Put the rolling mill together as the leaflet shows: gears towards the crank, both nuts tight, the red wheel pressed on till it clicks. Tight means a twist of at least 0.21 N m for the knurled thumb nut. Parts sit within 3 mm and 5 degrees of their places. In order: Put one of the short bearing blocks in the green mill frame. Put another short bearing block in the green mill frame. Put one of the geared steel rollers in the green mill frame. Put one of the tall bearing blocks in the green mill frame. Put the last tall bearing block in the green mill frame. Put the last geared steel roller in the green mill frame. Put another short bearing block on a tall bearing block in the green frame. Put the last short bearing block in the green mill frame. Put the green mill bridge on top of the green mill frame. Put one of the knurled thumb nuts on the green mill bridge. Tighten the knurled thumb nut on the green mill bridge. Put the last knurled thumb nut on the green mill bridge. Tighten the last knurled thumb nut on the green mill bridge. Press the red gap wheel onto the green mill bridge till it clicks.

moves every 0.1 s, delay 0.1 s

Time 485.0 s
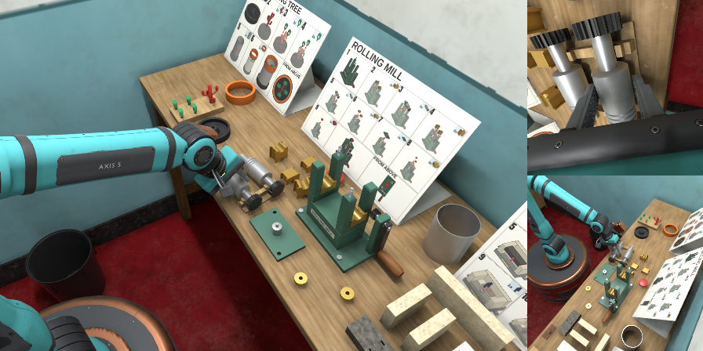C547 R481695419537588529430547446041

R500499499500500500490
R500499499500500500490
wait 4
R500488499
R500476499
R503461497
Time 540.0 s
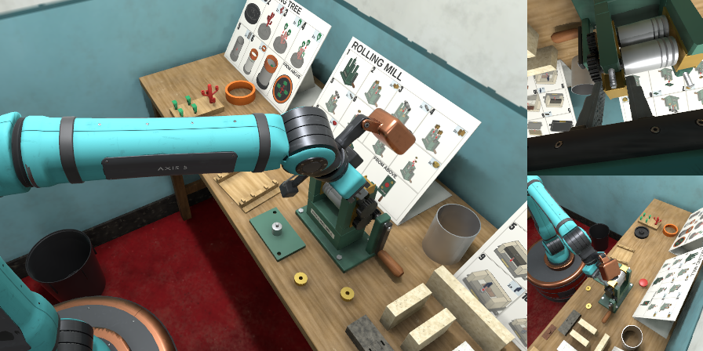C547 R543649377551580530450500586029

R498515500
R498509500
hold
hold
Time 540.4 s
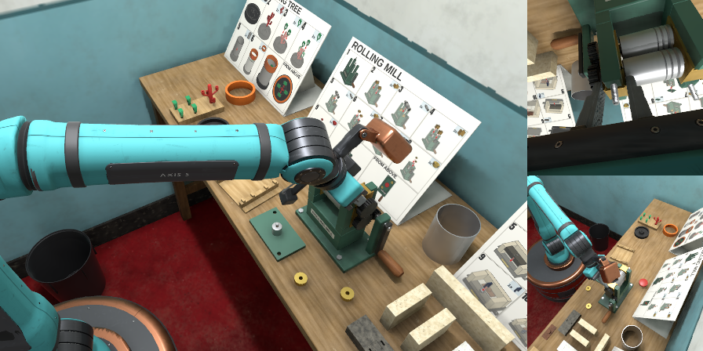C547 R543654377551580530450500587029

hold
hold
R499499500500500500514
R499499500500500500509
hold
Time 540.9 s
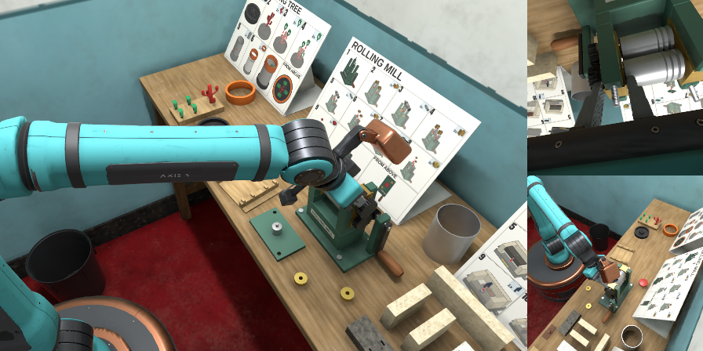C547 R543654377551580530450500587041

hold
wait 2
R494488498
R490478496
R482469492500501500500
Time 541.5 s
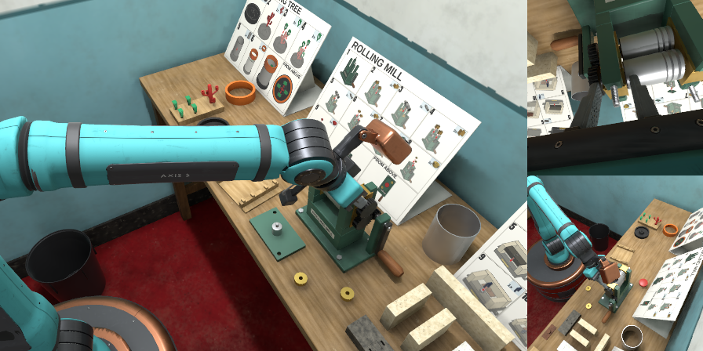C547 R543654377551581530450500586038

R476468491500501500504
R469478492500502501500
R464491496500502501500
R458512502499503501500
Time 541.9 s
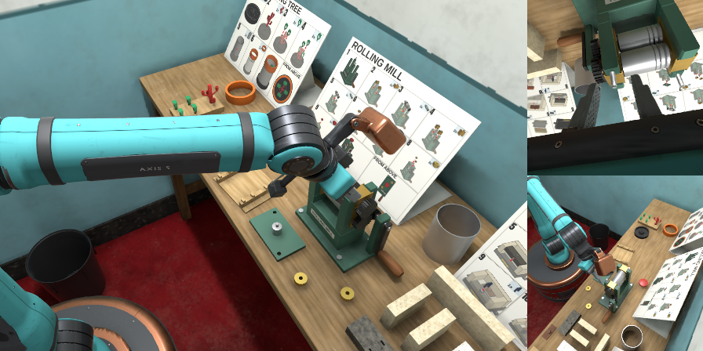C547 R537645375551581530451500587042

R453529508499504501500
R450542512499504501500
R449549515499504502500
R450552516499504502500
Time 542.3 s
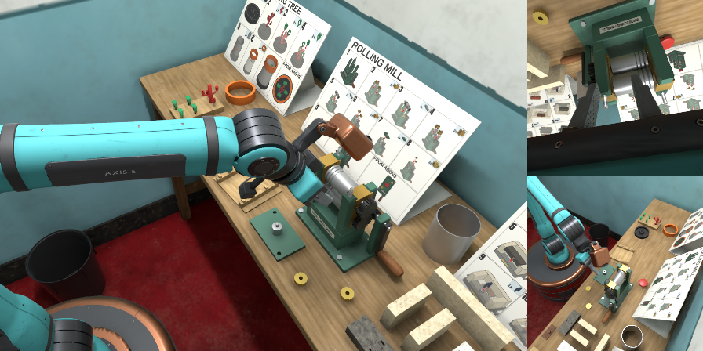C547 R523652376552581527454500589042

R452554518
R457556517499503501500
R463555516500503501500
R474549513
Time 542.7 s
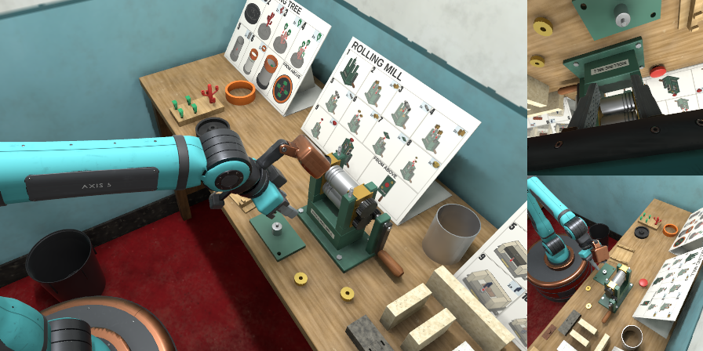C547 R509668382551582524458500591042

R485539509
R493525505
hold
hold
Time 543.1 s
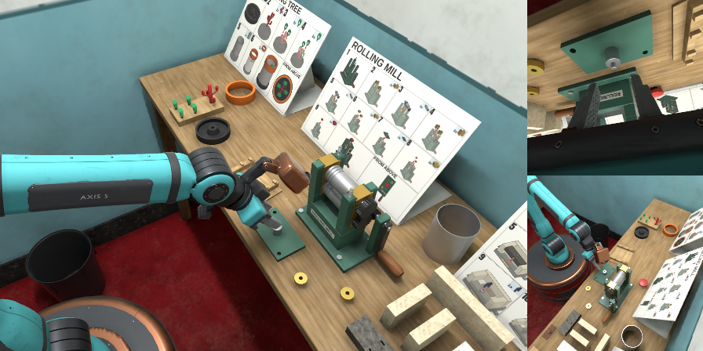C547 R502682385551583523459500591042

hold
hold
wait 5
R502507500
R504516501499500500500
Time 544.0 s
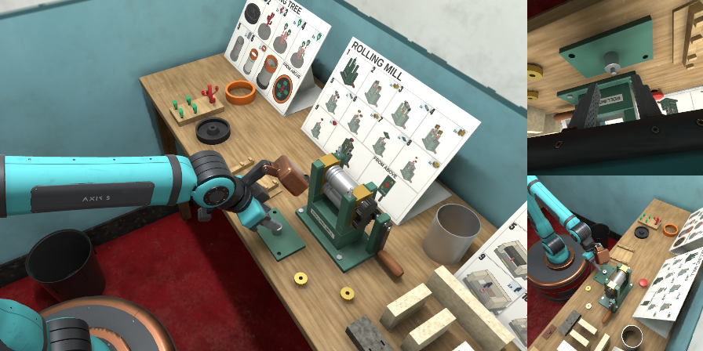C547 R502684385551583523459499591042

R507525502
R508529503
R507526502
R505521502
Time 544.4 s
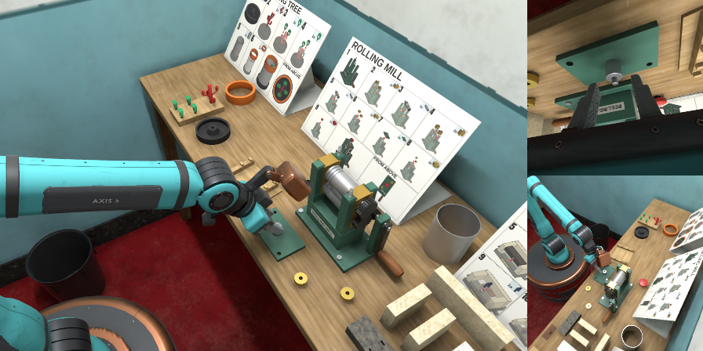C547 R504690386551583522459500591042

R503512501
hold
hold
R499500500
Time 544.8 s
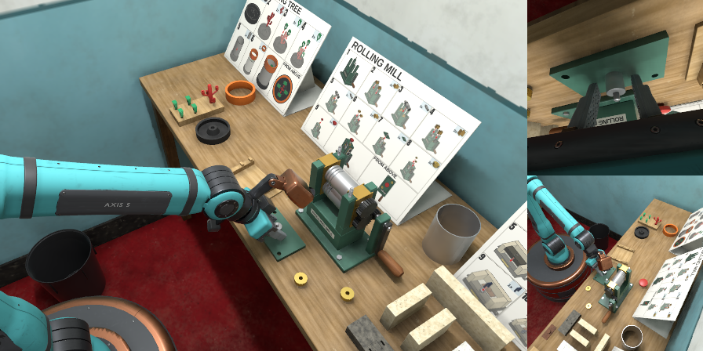C547 R506695386551583522459500591042

R499500500500500500460
R499500500500500500460
R499499499500500500473
hold
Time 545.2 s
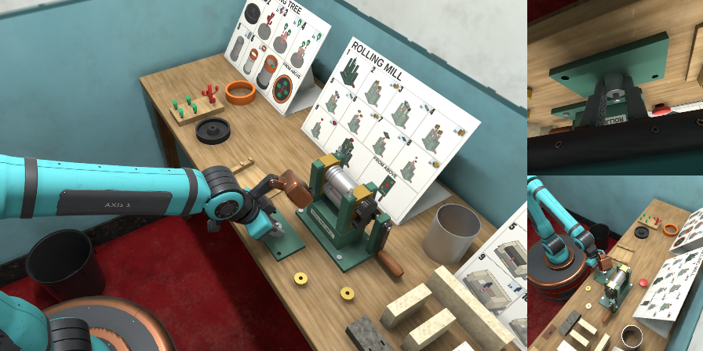C547 R506696387551583522459500591023

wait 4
R500487500
R500473500
R503454500
R504439500
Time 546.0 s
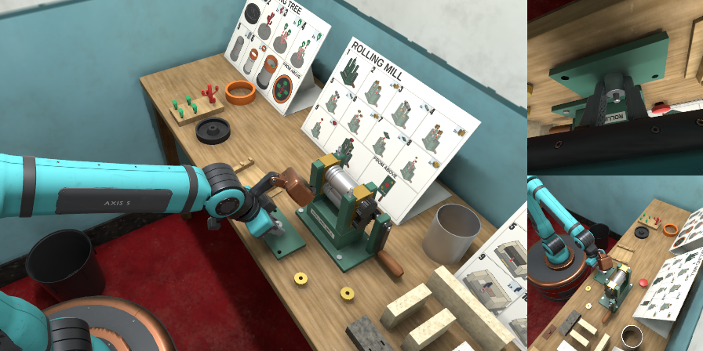C547 R506692387550583522459500591023

R506427500
R509422501
R512420501
R515420501
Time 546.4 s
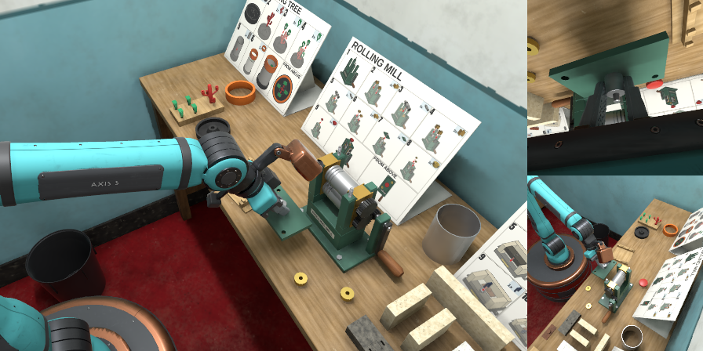C547 R508672387550583522459500591023

R518421502
R522422503
R529427504
R536434504
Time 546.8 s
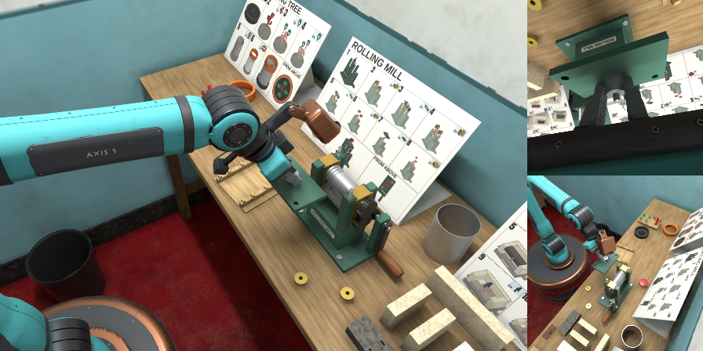C547 R514648387550583522459500591023

R544450505501501499500
R550467505
R551487505
R548502505
